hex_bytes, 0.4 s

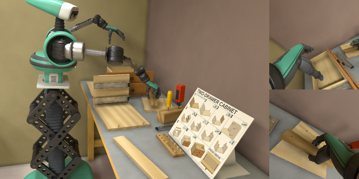R 158 586 1712, 0 100 0, 100 0 6, 35, tips 16 21 124, 24 70 126, 6 70 126, -10 43 56, -22 41 51. L -129 233 2013, 29 95 -9, -92 26 -28, 96, tips 15 12 123, 21 -106 124, 4 -106 125, -13 -107 122, -28 -104 102. Base. Camera 646, 2 30 95, 100 -5 0

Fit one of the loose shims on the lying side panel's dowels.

7E4827832861815801CA5800800800800800800800800800800800800800800800800800800800800800000800800800800800800800800800800800800800800800800800800
